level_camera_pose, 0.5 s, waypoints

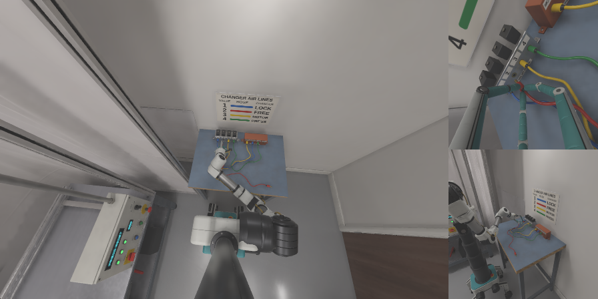R -19 1089 576, 6 67 74, -5 74 -67, 9, tips 0 -14 200, 8 4 199, -9 4 199. Base. Camera 1150, 0 89 45, 100 0 0
R495772394506567574495574433009t500500500i500500500m500500500 B500500500

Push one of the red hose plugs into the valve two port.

R496776398507568573493573432000t500500499i490499496m510498497
